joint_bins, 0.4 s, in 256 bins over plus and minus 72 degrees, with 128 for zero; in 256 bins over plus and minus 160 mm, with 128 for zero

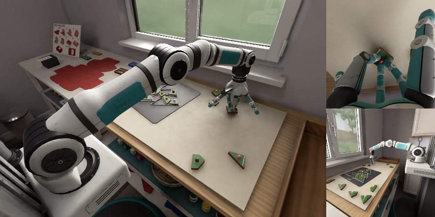R joints 14 69 41 -3 74 -35, 759 -190 51, -7 -3 -100, 93 36 -7, 11, tips 0 -14 147, 108 -35 133, 8 11 146, -7 10 147, -108 -35 134. Torso joints 624. Base. Camera 47 -381 613, 56 53 -63, 64 -76 -7

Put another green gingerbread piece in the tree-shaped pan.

117 117 142 133 126 180 0 128 128 128 123 129 131 128 128 128 128 128 128 131 129 130 128 128 128 128
